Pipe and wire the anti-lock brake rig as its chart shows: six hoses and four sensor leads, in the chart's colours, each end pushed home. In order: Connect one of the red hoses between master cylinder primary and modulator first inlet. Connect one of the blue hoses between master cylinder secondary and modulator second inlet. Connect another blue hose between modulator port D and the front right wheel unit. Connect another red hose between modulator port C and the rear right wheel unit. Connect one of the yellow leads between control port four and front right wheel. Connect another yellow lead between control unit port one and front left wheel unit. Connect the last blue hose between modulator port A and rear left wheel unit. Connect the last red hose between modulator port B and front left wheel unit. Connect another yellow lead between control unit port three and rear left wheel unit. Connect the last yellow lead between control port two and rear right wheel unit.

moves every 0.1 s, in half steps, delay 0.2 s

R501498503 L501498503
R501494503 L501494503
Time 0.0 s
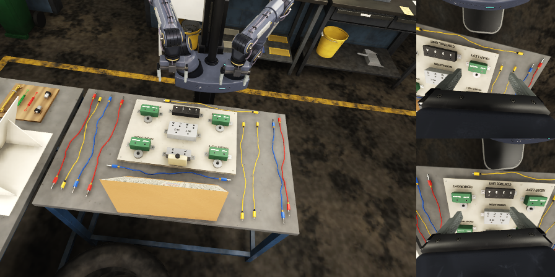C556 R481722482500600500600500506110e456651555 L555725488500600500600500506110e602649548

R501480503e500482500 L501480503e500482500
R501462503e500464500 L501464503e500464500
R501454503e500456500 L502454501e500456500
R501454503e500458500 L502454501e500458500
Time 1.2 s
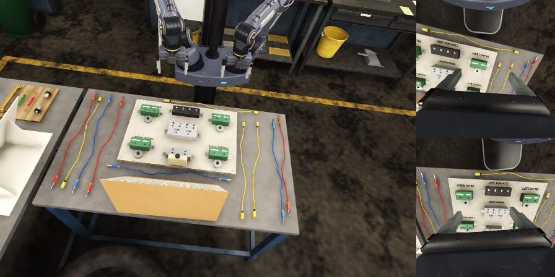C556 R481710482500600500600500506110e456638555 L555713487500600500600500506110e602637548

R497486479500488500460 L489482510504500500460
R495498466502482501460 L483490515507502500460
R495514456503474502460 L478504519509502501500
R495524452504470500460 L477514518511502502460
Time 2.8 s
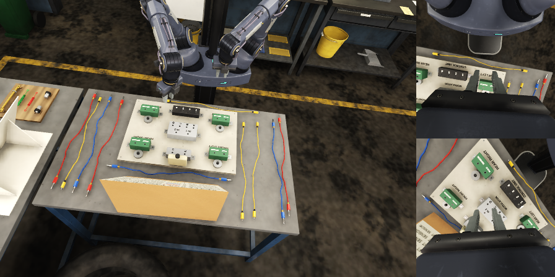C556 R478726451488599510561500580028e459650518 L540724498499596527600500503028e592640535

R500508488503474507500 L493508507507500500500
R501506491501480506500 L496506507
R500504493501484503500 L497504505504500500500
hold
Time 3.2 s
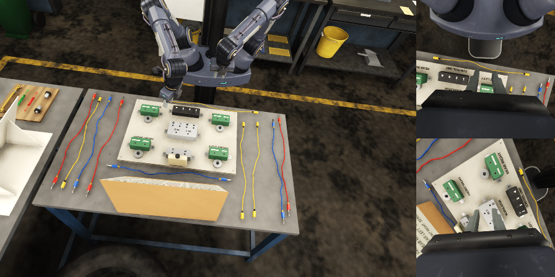C556 R478728448481598509543500590028e460652514 L538726499499595532600500502028e590641532

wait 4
R502498504
L502498504
hold
hold
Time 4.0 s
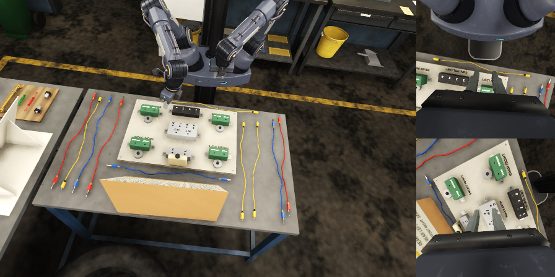C556 R478729447481598508540500592028e461652513 L538726499499594534600500502028e589641532

R501498503
hold
B500498500
B501491499
B503480499
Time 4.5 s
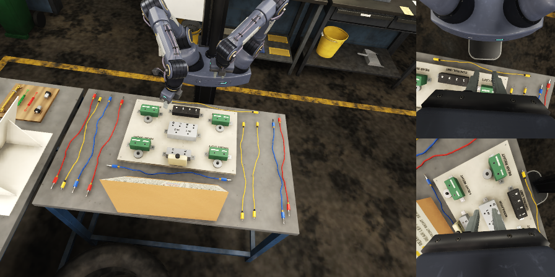C556 R478729448481598508540500592028e460652513 L538726500499594534600500502028e589641532

B505469498
R494500501500500500500 B506460497
B507453496
L498498503 B508447496
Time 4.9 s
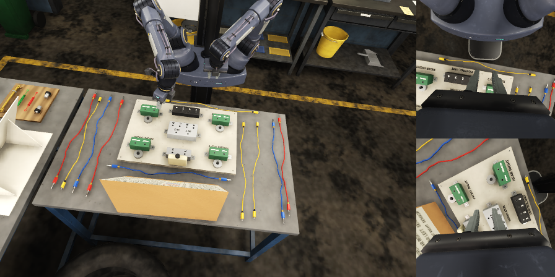C556 R468728446481598508540500591028e453652512 L528726498499594534600500502028e582641530

R501498503 B509440496
B509437496
B509434496
B509433495
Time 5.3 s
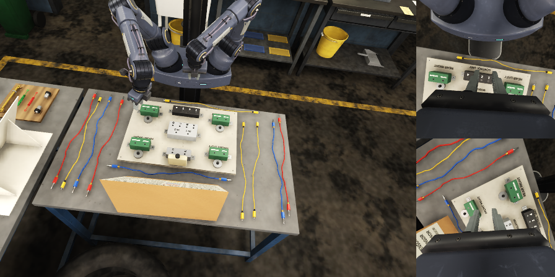C556 R438729441481598509542500591028e422652507 L499726492500594534600500500028e551641523

B509435495
B509438496
B509441496
B508447496
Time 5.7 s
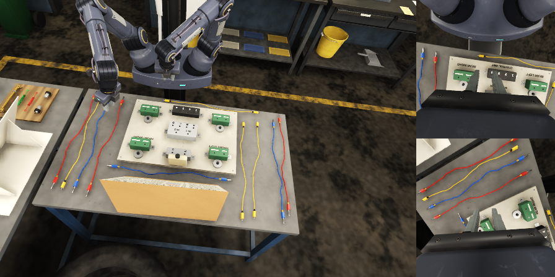C556 R411729437481598509543500590028e399652504 L473726487500594534600500499028e529641519

B506456497
B505464498
B504474498
B503482498
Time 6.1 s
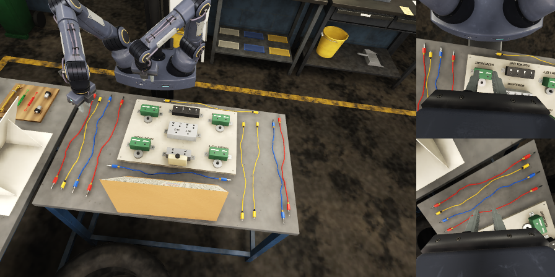C556 R386729434481598509544500590028e372652500 L448726483501594534600500498028e502641513

hold
hold
hold
hold
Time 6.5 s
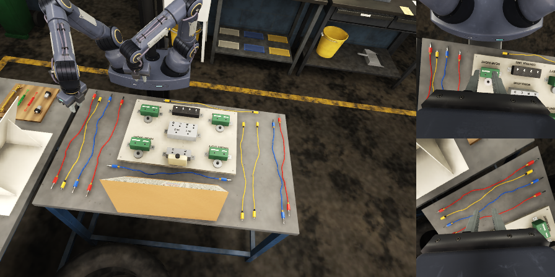C556 R381729433481598509544500590028e367652500 L443726482501594534600500498028e497641512

hold
hold
hold
hold
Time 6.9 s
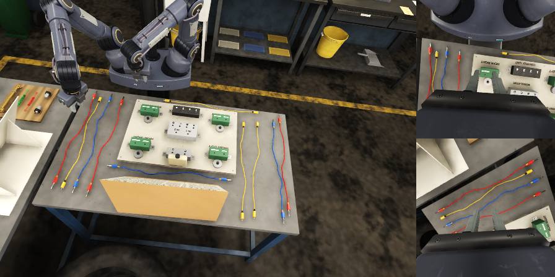C556 R382729433481598509544500590028e367652500 L444726482501594534600500498028e497641512

R505502496501492503500 L502502501502500501500
R508506488502484504500 L500506500503500499500
R508508484503476507500 L496510502506500499500
R505508482502470508500 L491510506507500500500
R502512478502466508500 L489512510509502501500
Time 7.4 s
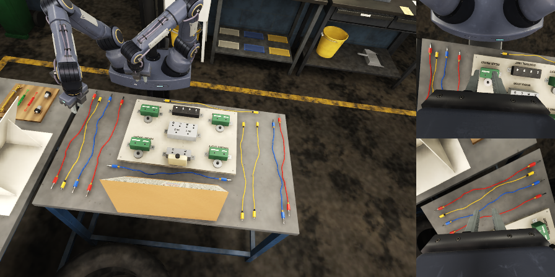C556 R383730431478597509537500593028e369654497 L444727482501594535600500498028e496642510

R503514473501464510500 L486514510509502501500
R505514470501464510500 L484516511508500498500
R505514465501464510500 L484518511508500498500
R506516464500464512500 L482518510509502501500
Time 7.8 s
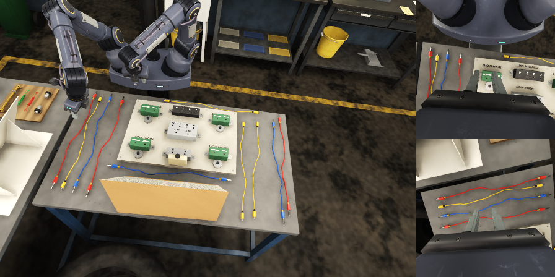C556 R383733425470595503511500599028e371656492 L441730483501591541600500497028e492644507

R506518464498464511500 L480520509509500501500
R508518462498464511500 L479522510507500500500
R508518458497462512500 L478522512507502500500
R508518458495464511500 L478522512509502501500
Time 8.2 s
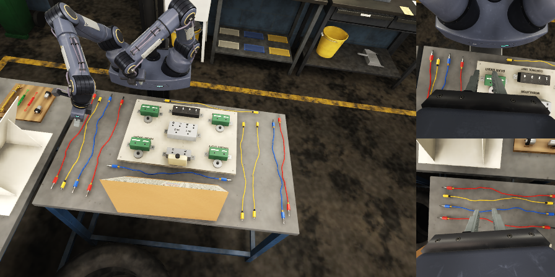C556 R384736418464593496487500599028e373659489 L437734485502588547600500497028e489646503

R511520457496464510500 L478522512509500501500
R511520457494464510500 L476524511507500500500
R512522455494464510500 L475526513507500500500
R511522453494464510500 L475526513507500500500
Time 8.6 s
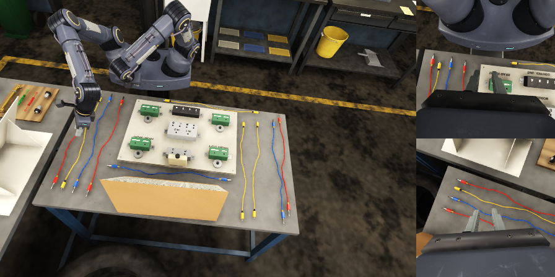C556 R386741408459590483461499592028e376663484 L432739487502585552600500496028e484650498

R512524451492464509500 L476528511507500500500
R515524450491462506500 L474528512509500501500
R514524452491464506500 L474528512509500501500
R515526450490464508500e496530481 L474532512507500500500
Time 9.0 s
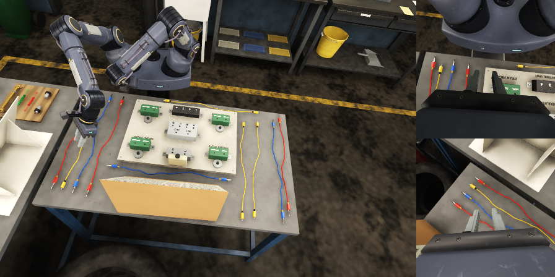C556 R388746397460585467437500577028e377667481 L426745489503582557600500495028e479655494

R516528449490464508500 L474532512507500500500
R517530447490464505500 L473534513507502500500
R517530447490464505500 L473536513507502500500
R519534448490462505500 L471540512507500500500
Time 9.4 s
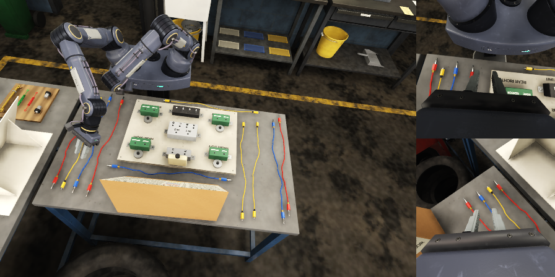C556 R392753386466581452418500557028e377672477 L420752491503578563600500495028e473661489

R519538448488464504500 L472540511507500500500
R517540451488468504500 L474542512507500500500
R518540457489470502500 L476544511507500500500
R515540465492476502500 L480542509504500500500
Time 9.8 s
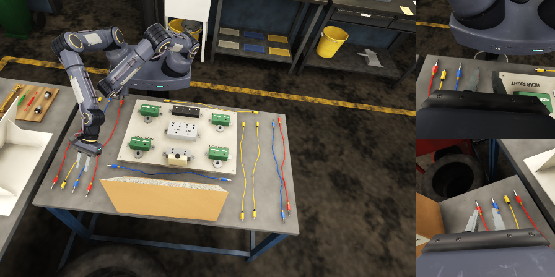C556 R396762372480575437405500530028e377682471 L413762494504574568600500494028e464672484

R510540473493482500500 L486538508502500501500
R508532484496488500500 L491532506502500501500
R503522495 L498522503
R502512501 L502512501
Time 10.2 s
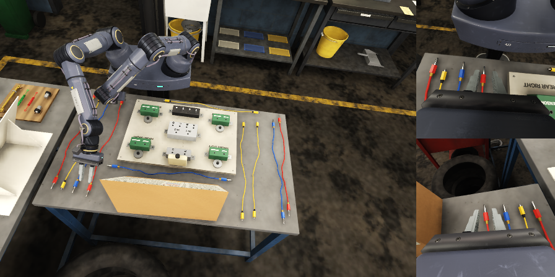C556 R398771365490571430401500513028e377691468 L408771495504571570600500494028e459679482

hold
hold
hold
R501516503 L502518504
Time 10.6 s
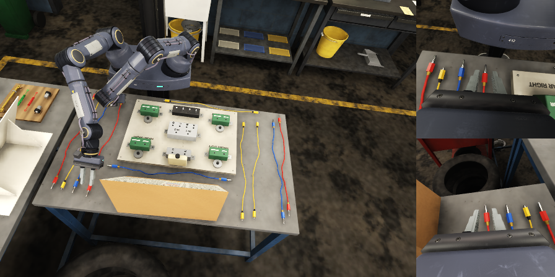C556 R398773364491571430401500512028e377692468 L408773495504571570600500494028e459681481

R502534504 L502536504
R502540504e501530491 L501540503
R501532503 L501534503
R500524504 L501524503500500500500
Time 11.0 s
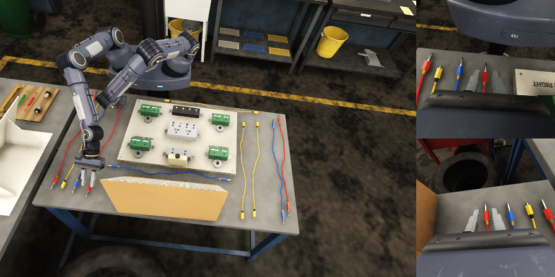C556 R399779364491571430401500512028e377695466 L408780495504571570600500494028e457684480

R502516504497498501500 L502516501
R503508502 L502510501
R503504502500500500500
hold
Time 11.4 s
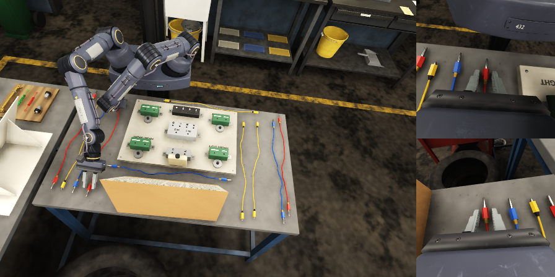C556 R398784364492570429401500512028e378698466 L408784495504571571600500494028e456688479

hold
hold
R501500503500500500472 L502502504500500500472
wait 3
L501502503
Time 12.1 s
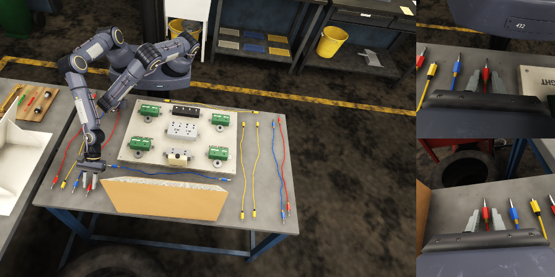C556 R398784364491570429401500512028e378698466 L408784495504570571600500494025e456688479

hold
hold
hold
R503478507503500499500 L506480502497502501500
R505456515504502500500 L514458497494504501500
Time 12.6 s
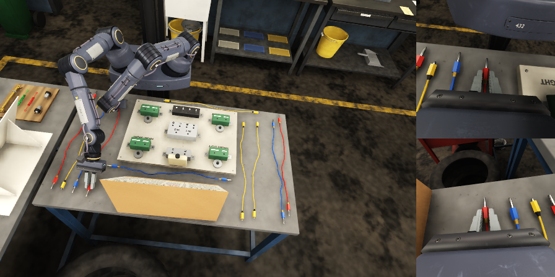C556 R398784364492570429401500512014e378698466 L408784495504570571600500494014e456688479

R511436528508506498500 L525436490492508502500
R515430543515510498500 L539426484487514501500
R518426557524514496500 L553420477480520502500
R522424569529516495500 L563416469476522504500
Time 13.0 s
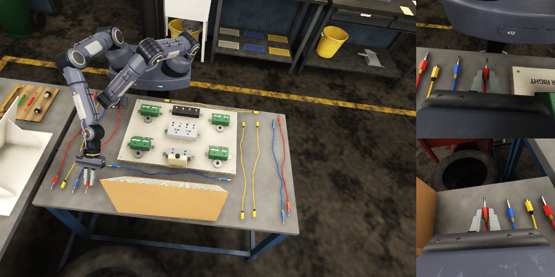C556 R399776367491573432401500514014e377691468 L411776494506573568600500491014e459680481

R526428574530518493500 L565422465475524505500
R530430579534520491500 L569422463472526506500
R532438577533520490500e500474514 L567428462473528509500
R532442573531520489500 L564434463475528510500
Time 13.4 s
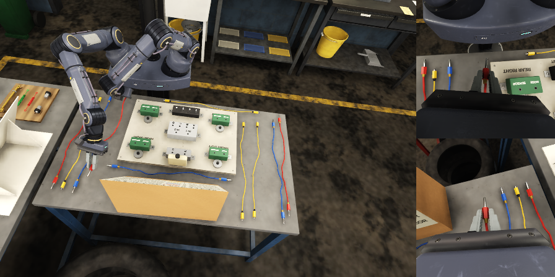C556 R404758383486587452404500528014e375676475 L425757486514585551596501472014e473658492

R533446571532522487500 L562440462475526510500
R535448568530522486500 L561444460475526510500
R536452566529522488500 L558448461475526513500
R539454565529522485500 L558450461476526515500
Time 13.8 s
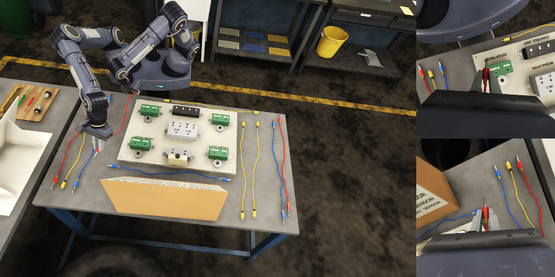C556 R411746398489596475409501542014e376671478 L439743478515594530589501454014e487647502

R540460564527524484500 L556454460476526515500
R542462560527524484500 L552458460478526517500
R545466555526524481500 L549464460479526518500
R546470551525524480500 L549468460479526518500
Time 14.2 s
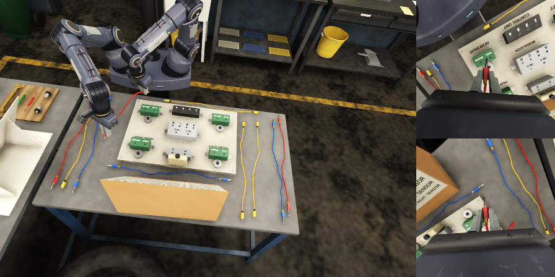C556 R419737412498600496418500557014e377669479 L451732469507599510577500437014e502641513

R546476546522526481500 L545474462481526519500
R550480544520526480500 L543480459482526521500
R557486541517526480500 L542488456483526523500
R563492535516528479500 L543494454483526523500
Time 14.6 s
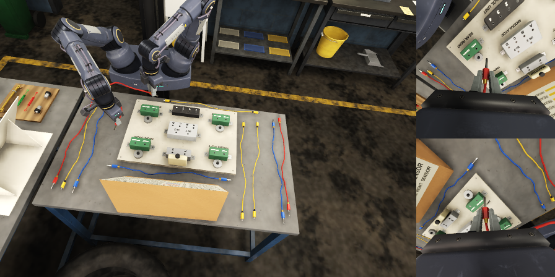C556 R430731423513598513430500572014e377668480 L462726459493600495563500422014e513640521

R569500532516530479500 L546502451486526522500
R573506530514530478500 L548508447488528523500
R577510528511530479500e493512493 L550514444488528523500
R583516527510530478500e495512492 L551520442489528524500
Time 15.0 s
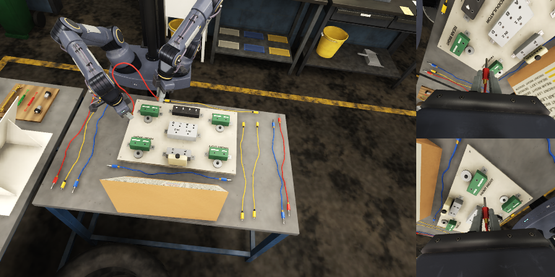C556 R442730429529594519445500584014e377668480 L470725450477596488548500413014e519641522

R588522523510530478500 L550528440491526525500
R590526519507532478500 L551534438491526525500
R594532517506532480500 L553540436492526523500
R599538516503532481500 L555546433494526525500
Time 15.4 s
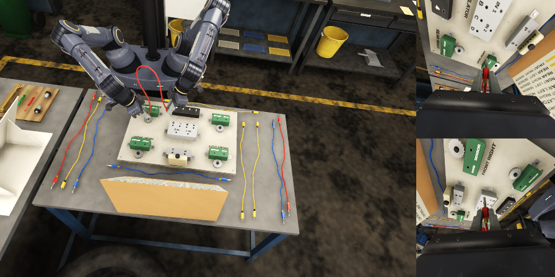C556 R463735435550585517468500595014e377671478 L483731435454588488527501404014e529650511

R603544513502532482500 L553554432495524523500
R595546511501530484500 L548556436497522519500
R587546508498526485500 L540554445498520518500
R576544503498522489500 L533552452498516515500
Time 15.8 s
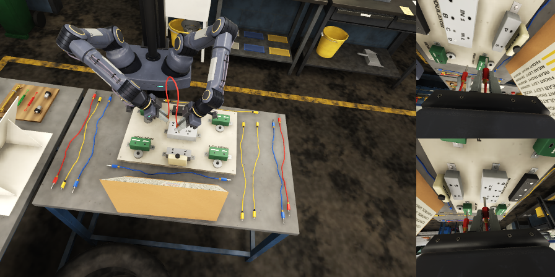C556 R484743438564577506492499600014e386674475 L495742420438578495508500400014e538670494

R562540504498516492500 L521544464498510511500
R546532503497512493500 L512538474500506507500
R529524502 L505528484501504503500
R518518502498504499500 L500520493
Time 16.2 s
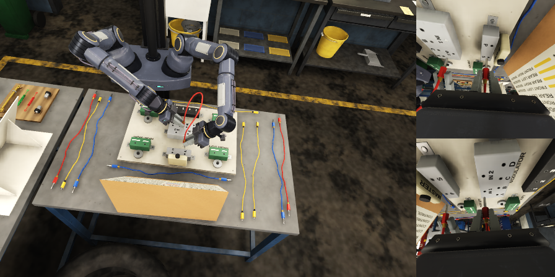C556 R499752438570572496506500600014e394676472 L501752411430572502497500400014e539684485

L497510498500500500500
R501500503
hold
hold
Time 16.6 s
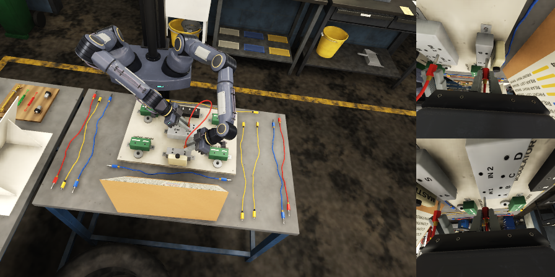C556 R504756439571571493510500600014e399678472 L502757408429570504495500400014e538691481

hold
hold
R494498501 L496496502
L493496503
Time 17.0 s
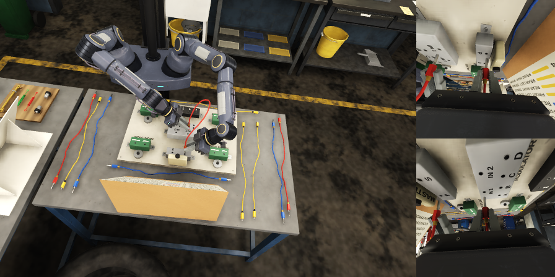C556 R504756439570571493510500600014e399678472 L502757408429570503496500400014e538691481

hold
hold
hold
R499508502 L501508503
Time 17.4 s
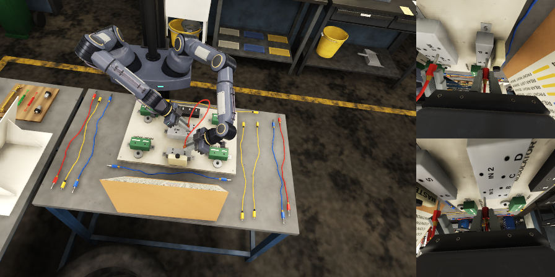C556 R504756438570571493510500600014e399678472 L501757408429570503496500400014e538691481

R499516502501500498500 L500516504497502501500
R499518502 L500518504
R498514503 L498514503
R496514502 L498514503
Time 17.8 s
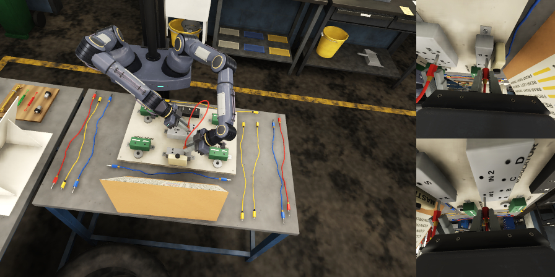C556 R504759438571570493510500600014e399680471 L502759408429570503495499400014e539692481

R496516502 L499516502
R497512501 L499514502
hold
hold
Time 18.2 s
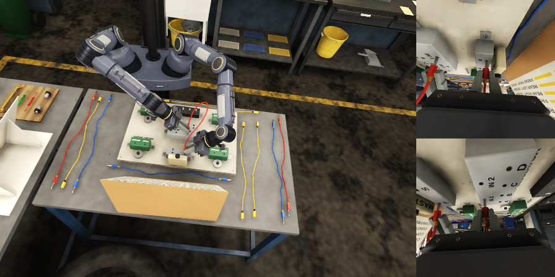C556 R504762439571570493510500600014e399682469 L502763409429570503495499400014e539694480

R497512501 L497514501
R497526501 L497528501
R497536501 L497536501
R497536501 L497534501
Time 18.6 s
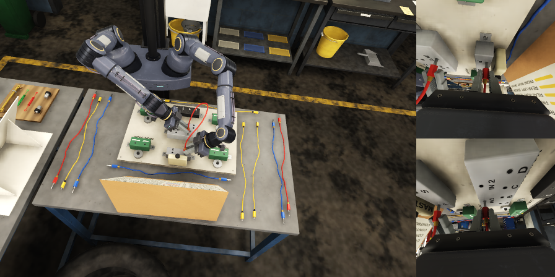C556 R504763439571570493510500600014e399683469 L502764409428570504494499400014e539695480

R497536501 L497536501
R497528501 L497526501
hold
hold
